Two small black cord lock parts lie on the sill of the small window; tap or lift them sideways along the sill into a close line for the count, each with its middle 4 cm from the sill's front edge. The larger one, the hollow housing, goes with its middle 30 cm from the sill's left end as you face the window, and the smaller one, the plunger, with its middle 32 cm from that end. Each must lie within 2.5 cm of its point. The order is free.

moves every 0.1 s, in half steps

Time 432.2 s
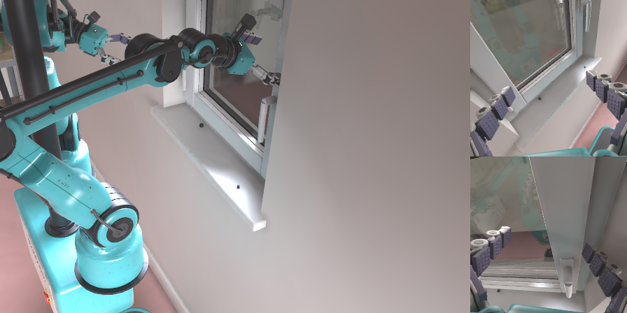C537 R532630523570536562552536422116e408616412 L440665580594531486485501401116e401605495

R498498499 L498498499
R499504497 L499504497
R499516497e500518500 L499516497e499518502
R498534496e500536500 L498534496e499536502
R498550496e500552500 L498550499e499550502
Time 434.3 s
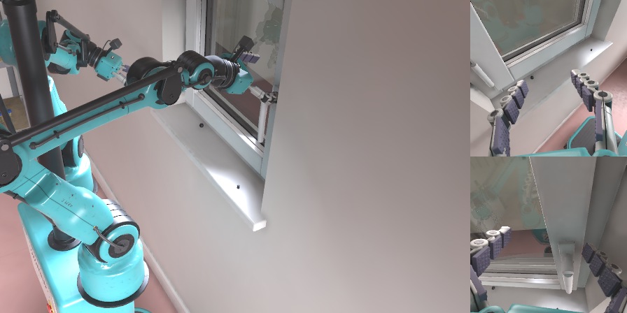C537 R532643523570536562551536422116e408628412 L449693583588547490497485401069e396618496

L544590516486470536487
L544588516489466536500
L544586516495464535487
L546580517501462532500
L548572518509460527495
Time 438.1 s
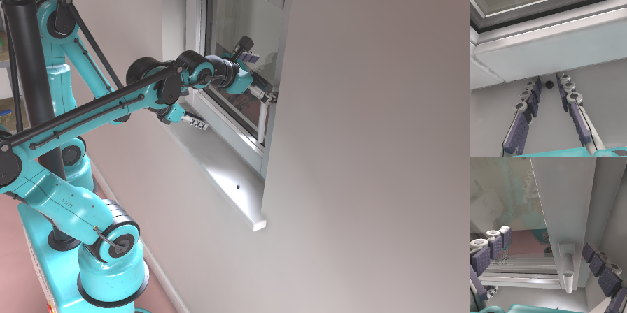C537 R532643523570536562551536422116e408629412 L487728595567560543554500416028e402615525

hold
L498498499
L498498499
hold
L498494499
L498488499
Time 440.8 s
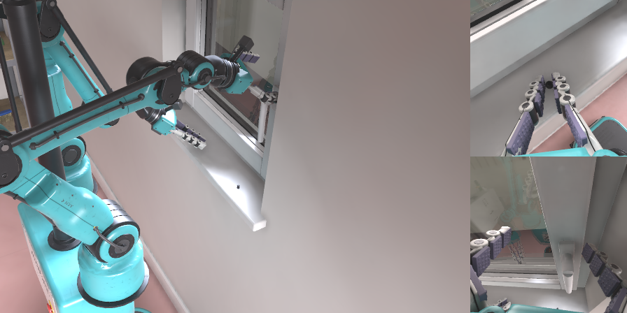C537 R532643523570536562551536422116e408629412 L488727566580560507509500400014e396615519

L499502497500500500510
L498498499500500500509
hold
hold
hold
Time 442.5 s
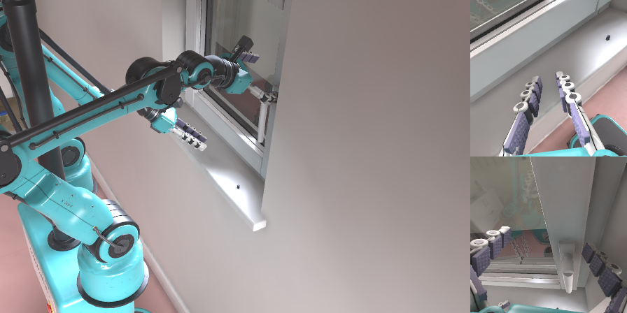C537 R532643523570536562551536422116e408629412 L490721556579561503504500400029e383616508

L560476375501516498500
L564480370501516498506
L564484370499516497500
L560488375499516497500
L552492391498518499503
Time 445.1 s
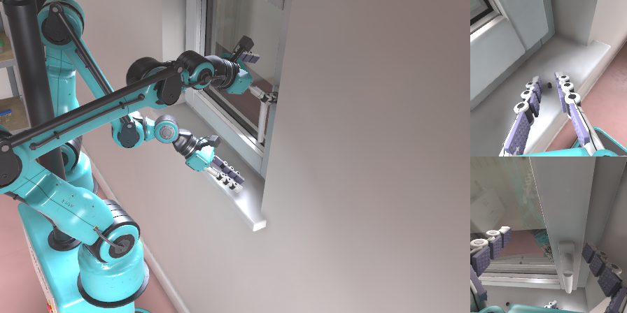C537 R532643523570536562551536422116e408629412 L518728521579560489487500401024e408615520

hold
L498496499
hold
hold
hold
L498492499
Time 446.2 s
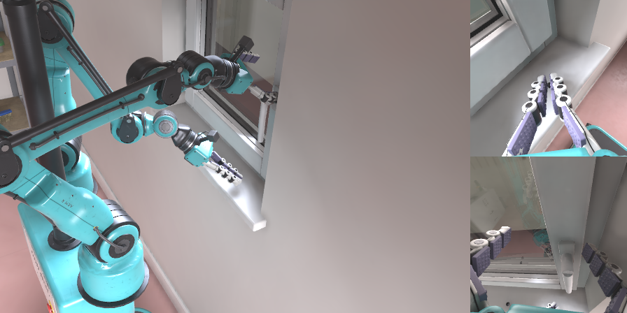C537 R532643523570536562552536422116e408629412 L517725523579560489486500401007e403615520

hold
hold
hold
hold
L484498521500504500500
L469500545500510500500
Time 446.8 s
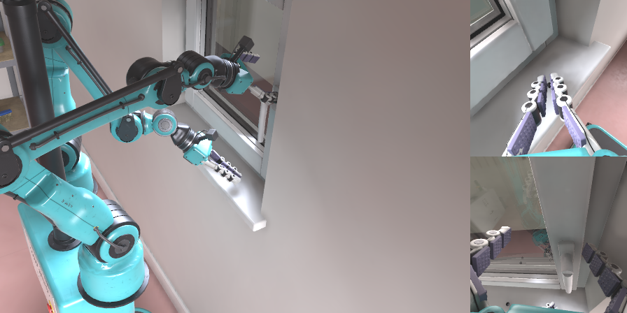C537 R532643523570536562551536422116e408629412 L516725524579560488485500401008e402615520

L456500569500512500500
L447500580500514500500
L444500585500516500500
L443498587501516498500
L442498588501516498500
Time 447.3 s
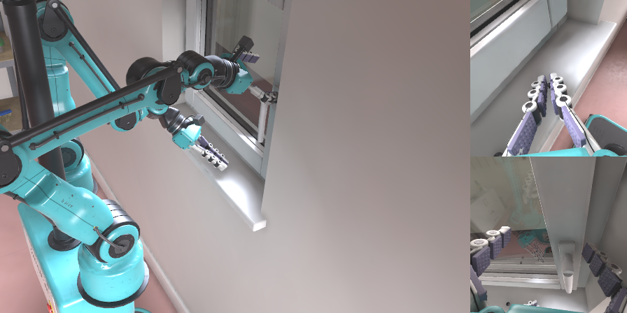C537 R532643523569536562552536422116e408629412 L506726539578560481476500403007e401615522

L442498588501514498500
L444500585500514500500
L448500578500512500500
L458506563
L470510547502504501500
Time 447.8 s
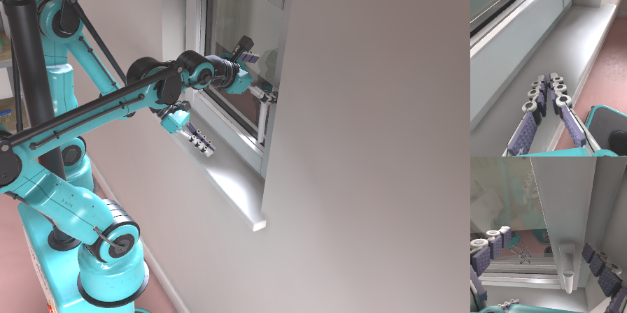C537 R532643523569536562552536422116e408629412 L495726557576559473467500406007e404615527

L481510526
L490510512
hold
L497502501501500503511
hold
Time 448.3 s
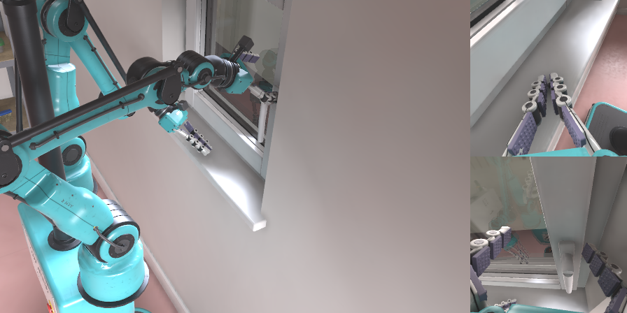C537 R532643523570536562552536422116e408629412 L493728560576560473467500406011e406616531

hold
L499498497500500500500
L499496497
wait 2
L492482502
L481466504
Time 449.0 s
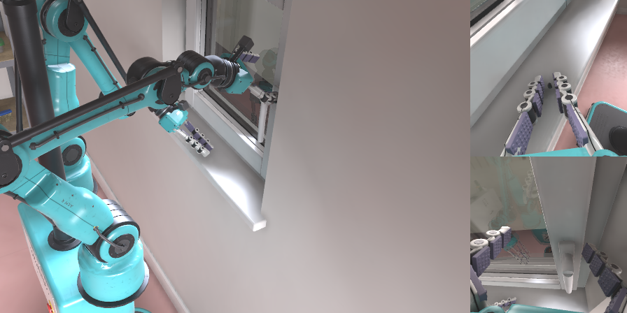C537 R532643523570536562551536422116e408629412 L493728560575560473467500406018e405616530

L466450509
L451440514500500500533
L437432521
L426428524500500500540
L420430525501500498540
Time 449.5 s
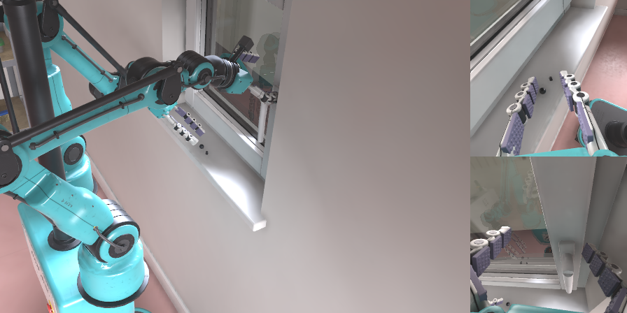C537 R532643523570536562552536422116e408629412 L483717563575560473466500406053e393615515

L421434523501500498540
L432444521499500497540
L444456517498500499536
L465472511
hold
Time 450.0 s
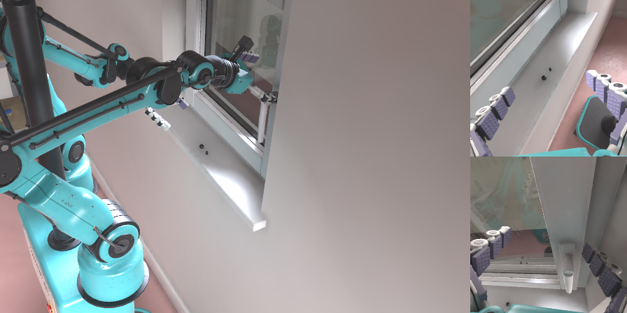C537 R532643523570536562552536422116e408628412 L471706568575560473466500406116e389616503

L493492500
hold
hold
hold
hold
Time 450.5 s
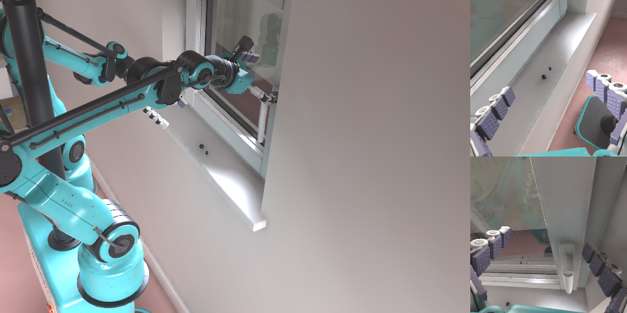C537 R532643523570536562552536422116e408628412 L470706568575560473466500406116e389616502

hold
hold
hold
hold
hold
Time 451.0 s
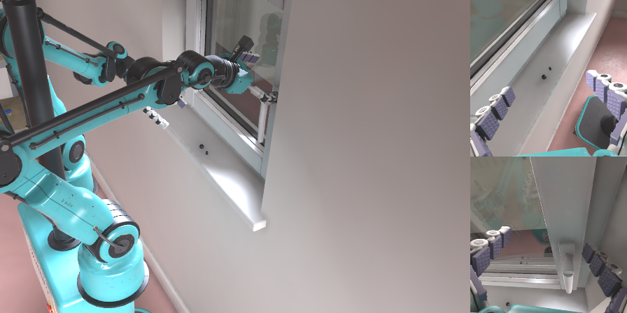C537 R532643523570536562551536422116e408628412 L470706568575560473466500406116e389616502

done
